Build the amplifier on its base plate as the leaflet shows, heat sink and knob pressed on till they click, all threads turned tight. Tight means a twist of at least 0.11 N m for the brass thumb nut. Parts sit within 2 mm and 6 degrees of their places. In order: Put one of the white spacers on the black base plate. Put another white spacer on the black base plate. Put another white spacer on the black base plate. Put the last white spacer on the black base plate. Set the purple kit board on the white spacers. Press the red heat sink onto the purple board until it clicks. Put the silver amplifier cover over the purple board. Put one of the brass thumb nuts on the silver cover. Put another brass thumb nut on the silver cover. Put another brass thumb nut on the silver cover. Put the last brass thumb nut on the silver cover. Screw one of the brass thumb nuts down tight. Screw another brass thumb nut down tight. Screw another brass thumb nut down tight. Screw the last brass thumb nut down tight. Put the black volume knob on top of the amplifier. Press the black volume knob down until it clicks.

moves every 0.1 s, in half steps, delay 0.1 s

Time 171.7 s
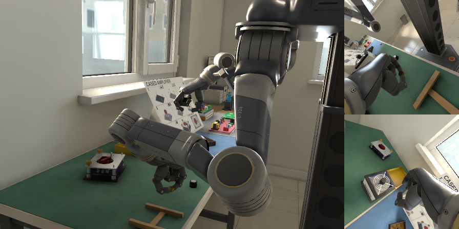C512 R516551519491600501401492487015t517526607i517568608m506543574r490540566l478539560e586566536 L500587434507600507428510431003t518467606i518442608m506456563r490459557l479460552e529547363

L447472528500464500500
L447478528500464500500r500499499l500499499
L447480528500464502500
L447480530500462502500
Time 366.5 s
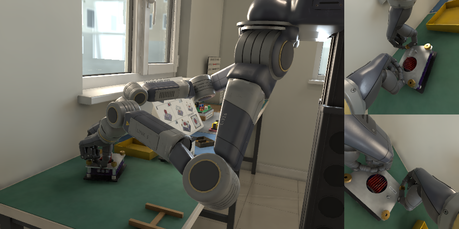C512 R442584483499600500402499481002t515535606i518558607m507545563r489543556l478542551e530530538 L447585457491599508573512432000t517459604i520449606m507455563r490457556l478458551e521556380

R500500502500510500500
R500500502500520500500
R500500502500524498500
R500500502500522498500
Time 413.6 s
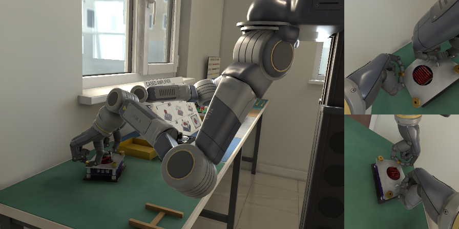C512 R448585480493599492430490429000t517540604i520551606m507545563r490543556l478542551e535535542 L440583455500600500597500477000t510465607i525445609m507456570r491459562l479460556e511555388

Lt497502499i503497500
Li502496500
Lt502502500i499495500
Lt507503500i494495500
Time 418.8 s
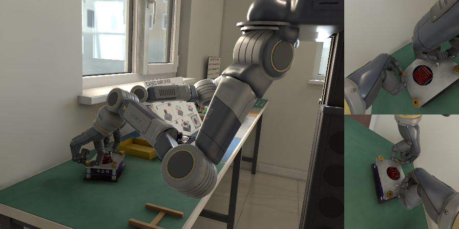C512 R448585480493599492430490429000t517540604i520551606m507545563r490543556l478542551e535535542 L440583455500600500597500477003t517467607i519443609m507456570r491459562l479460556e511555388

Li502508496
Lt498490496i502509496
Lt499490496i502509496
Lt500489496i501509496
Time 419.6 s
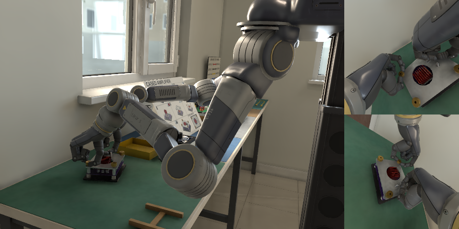C512 R448585480493599492430490429000t517540604i520551606m507545563r490543556l478542551e535535542 L440583455500600500597500477001t508466607i527444609m507456570r491459562l479460556e511555388

Lt501502499i500496500
Lt506503499i495496500
Lt510503500i491496500
Lt510502500i492497500
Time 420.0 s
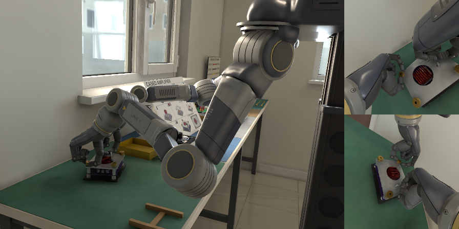C512 R448585480493599492430490429000t517540604i520551606m507545563r490543556l478542551e535535542 L440583454500600500597500477007t513469606i523439609m507456570r491459562l479460556e511555388

Lt506499499i495501499
Lt503495498i499507498
Lt501491497i501511497
Lt499491498i502510497
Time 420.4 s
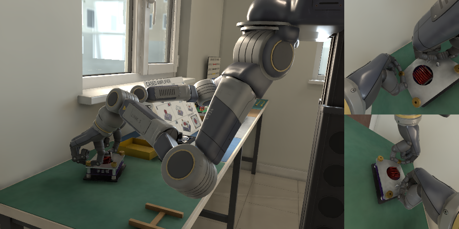C512 R448585480493599492430490429000t517540604i520551606m507545563r490543556l478542551e535535542 L440583454500600500597500477004t519468606i518442608m507456570r491459562l479460556e511555388

hold
Lt499492497
Lt499491496
Lt498491496i502508496
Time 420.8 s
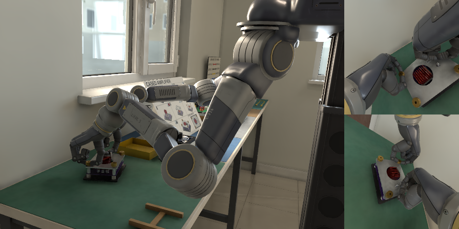C512 R448585480493599492430490429000t517540604i520551606m507545563r490543556l478542551e535535542 L440583455500600500597500477003t517467607i519443609m507456570r491459562l479460556e511555388

Lt498490496
Lt498490496i502509496
Lt499490496
Lt500489496i500509496
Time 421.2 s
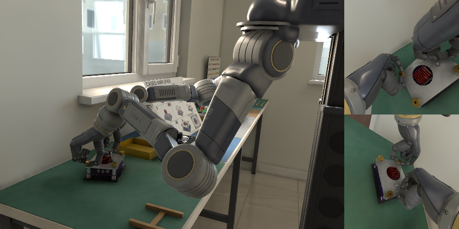C512 R448585480493599492430490429000t517540604i520551606m507545563r490543556l478542551e535535542 L440583455500600500597500477002t512466607i523444608m507456570r491459562l479460556e511555388

Lt498498500i502501500
Lt497500500i503499500
Lt497502500i504497500
Lt499502500i502497500
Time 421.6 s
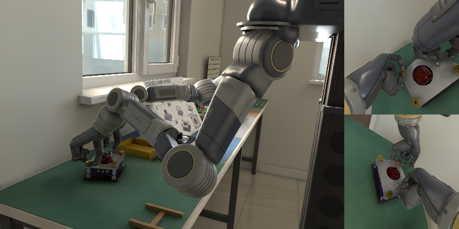C512 R448585480493599492430490429000t517540604i520551606m507545563r490543556l478542551e535535542 L440583455500600500597500477002t507466607i527444608m507456570r491459562l479460556e511555388

Lt504502500i497496500
Lt509503500i492495500
Lt511502500i491497500
Lt508500499i494500499
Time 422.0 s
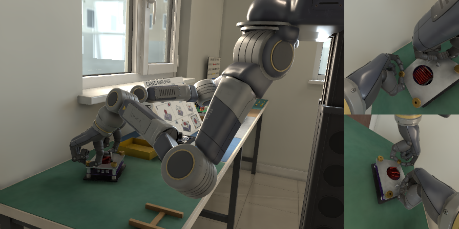C512 R448585480493599492430490429000t517540604i520551606m507545563r490543556l478542551e535535542 L440583454500600500597500477008t515470607i521438609m507456570r491459562l479460556e511555388

Lt504496499i498505499
Lt501493498i500509498
Lt500490497i501510497
Lt498491497
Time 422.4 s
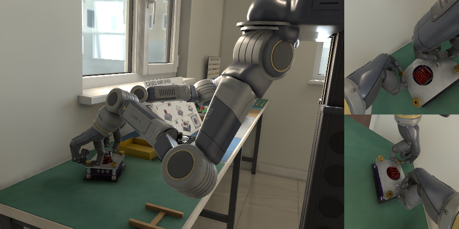C512 R448585480493599492430490429000t517540604i520551606m507545563r490543556l478542551e535535542 L440583454500600500597500477004t518468607i518442608m507456570r491459562l479460556e511555388

hold
Li502508496
Lt499491496
Lt498491496i503509496
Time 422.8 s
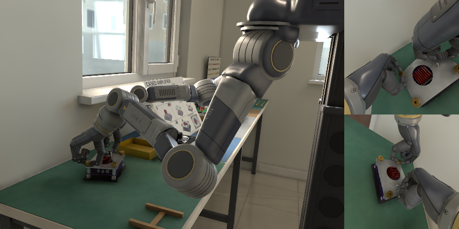C512 R448585480493599492430490429000t517540604i520551606m507545563r490543556l478542551e535535542 L440583455500600500597500477003t516467607i519443608m507456570r491459562l479460556e511555388

Lt498490496
Li502509496
Lt500489496
Li499508496
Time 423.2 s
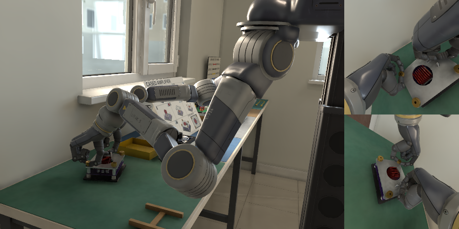C512 R448585480493599492430490429000t517540604i520551606m507545563r490543556l478542551e535535542 L440583455500600500597500477001t512466607i524445608m507456570r491459562l479460556e511555388

Lt497499499i502500500
Lt496502499i503497500
hold
Lt502502500i499496500
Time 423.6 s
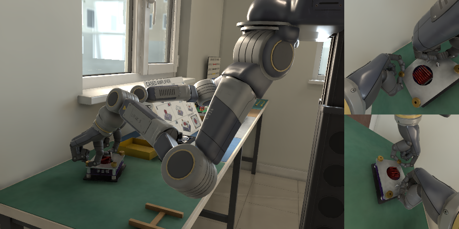C512 R448585480493599492430490429000t517540604i520551606m507545563r490543556l478542551e535535542 L440583454500600500597500477003t507467606i528443608m507456570r491459562l479460556e511555388

Lt507503500i494495500
Lt511503500i491496500
Lt509501500i492498500
Lt505498499i496503499
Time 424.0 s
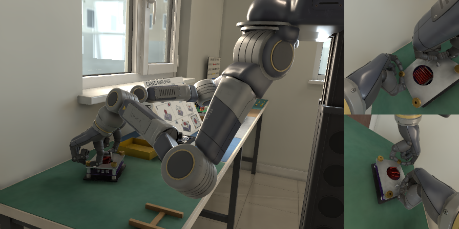C512 R448585480493599492430490429000t517540604i520551606m507545563r490543556l478542551e535535542 L440583454500600500597500477008t517470606i519438608m507456570r491459562l479460556e511555388

Lt502494498i500507498
Lt501491497i502510497
Lt499491498i502509498
Li501508497
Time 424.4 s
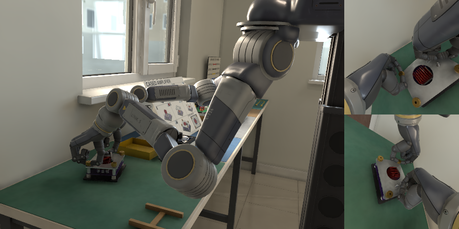C512 R448585480493599492430490429000t517540604i520551606m507545563r490543556l478542551e535535542 L440583454500600500597500477004t518468606i519442608m507456570r491459562l479460556e511555388

Lt498492497
Lt499491496i502508496
Lt498491496
Lt498490496i502509496
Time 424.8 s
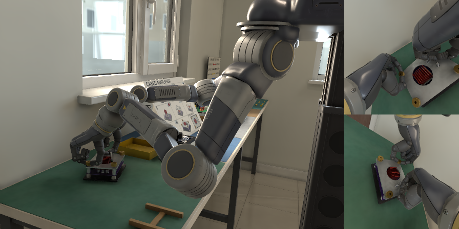C512 R448585480493599492430490429000t517540604i520551606m507545563r490543556l478542551e535535542 L440583455500600500597500477003t515467607i521443609m507456570r491459562l479460556e511555388

Li501509496
Lt500489496
hold
Lt498498500i503501500
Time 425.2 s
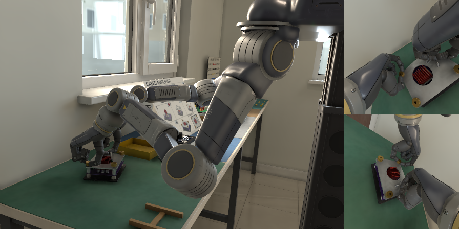C512 R448585480493599492430490429000t517540604i520551606m507545563r490543556l478542551e535535542 L440583455500600500597500477000t511466607i524445608m507456570r491459562l479460556e511555388

Lt497501500i504498500
Lt496502500
Lt500502499i501496500
Lt505502499i496495500
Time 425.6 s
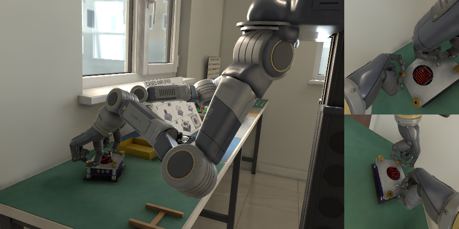C512 R448585480493599492430490429000t517540604i520551606m507545563r490543556l478542551e535535542 L440583454500600500597500477003t507467607i528442608m507456570r491459562l479460556e511555388

Lt510503500i492496500
Lt510502500i491497500
Lt507500500i495501500
Lt503495499i498506499
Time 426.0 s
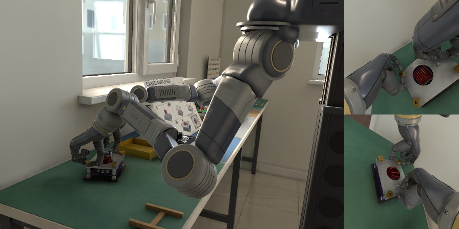C512 R448585480493599492430490429000t517540604i520551606m507545563r490543556l478542551e535535542 L440583454500600500597500477008t518470607i519438609m507456570r491459562l479460556e511555388

Lt501492498i501510497
Lt500490497i501510497
Lt498492497
Lt498492497
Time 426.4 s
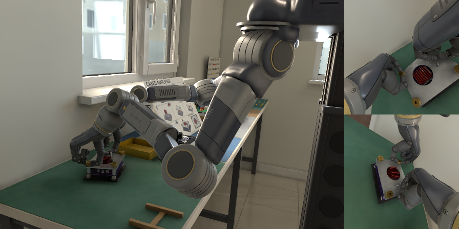C512 R448585480493599492430490429000t517540604i520551606m507545563r490543556l478542551e535535542 L440583455500600500597500477004t519468607i518443609m507456570r491459562l479460556e511555388

L500502500i502508496
Lt498491496
Lt498490496i503509496
Lt498490496i503509496
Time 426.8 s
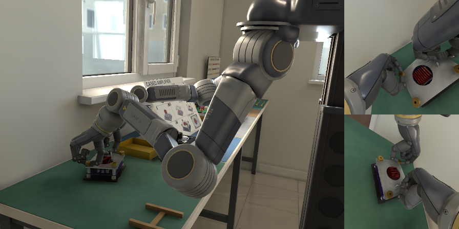C512 R448585480493599492430490429000t517540604i520551606m507545563r490543556l478542551e535535542 L440583455500600500597500477003t515467607i520443609m507456570r491459562l479460556e511555388

Lt499490496
Lt500489497i500509496
hold
Lt497500500i502499500
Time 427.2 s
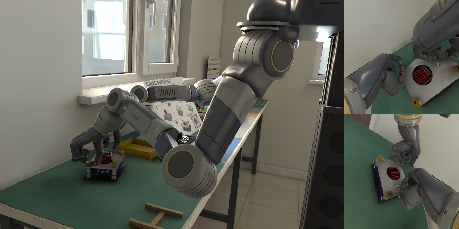C512 R448585480493599492430490429000t517540604i520551606m507545563r490543556l478542551e535535542 L440583455500600500597500477000t510465607i526445608m507456570r491459562l479460556e511555388

Lt497502499i503496500
Li502496500
Lt503503500i498496500
Lt508503500i493496500
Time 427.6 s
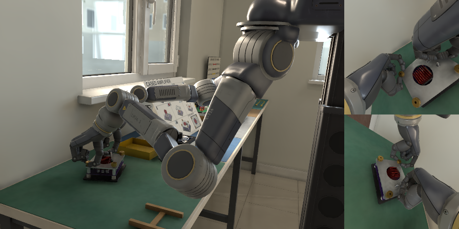C512 R448585480493599492430490429000t517540604i520551606m507545563r490543556l478542551e535535542 L440584454500600500597500477004t508467606i528441609m507456570r491459562l479460556e511555388

Lt510503500i490496500
Lt508501500i493499500
Lt505497499i497504499
Lt502493498i501509498
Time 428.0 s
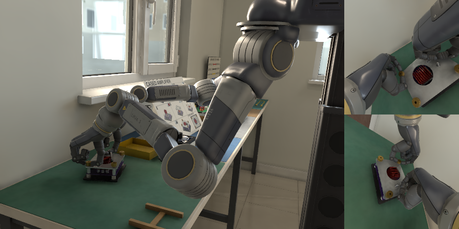C512 R448585480493599492430490429000t517540604i520551606m507545563r490543556l478542551e535535542 L440584454500600500597500477007t518469606i518439608m507456570r491459562l479460556e511555388

Lt501491497i502510497
Lt499492498i502509497
Lt498492497
Li501508496
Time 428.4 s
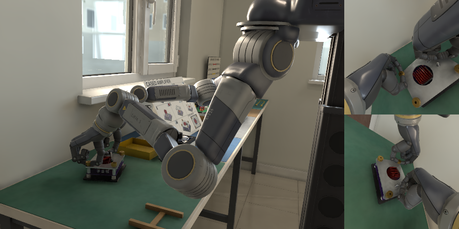C512 R448585480493599492430490429000t517540604i520551606m507545563r490543556l478542551e535535542 L440583454500600500597500477003t517467607i520443609m507456570r491459562l479460556e511555388

Lt498491497
Li501509496
Lt498490496i502509496
Li502509496
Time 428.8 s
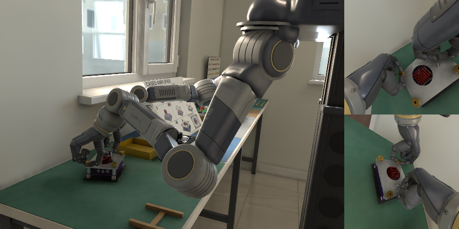C512 R448585480493599492430490429000t517540604i520551606m507545563r490543556l478542551e535535542 L440583455500600500597500477003t513467607i522443609m507456570r491459562l479460556e511555388

Lt500489496i501509496
hold
Lt498499500i502500500
Lt496501500i503497500
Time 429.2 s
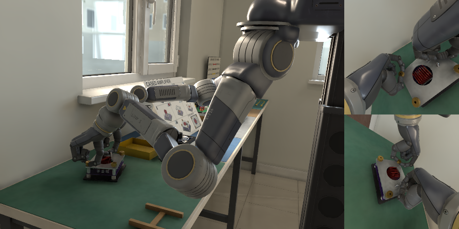C512 R448585480493599492430490429000t517540604i520551606m507545563r490543556l478542551e535535542 L440583455500600500597500477000t510465607i526445609m507456570r491459562l479460556e511555388

Lt497502500
Lt501502499i500496499
Lt506503500i495496500
Lt510503500i491496500
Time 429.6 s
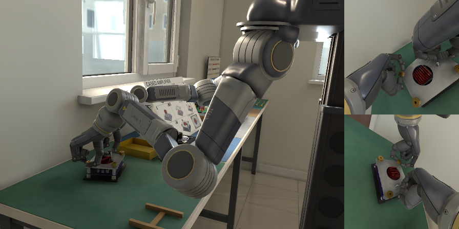C512 R448585480493599492430490429000t517540604i520551606m507545563r490543556l478542551e535535542 L440584454500600500597500477005t510468606i526440608m507456570r491459562l479460556e511555388

Lt509502500i491497500
Lt506499499i495501499
Lt502495498i499507498
Lt501491497i502511497
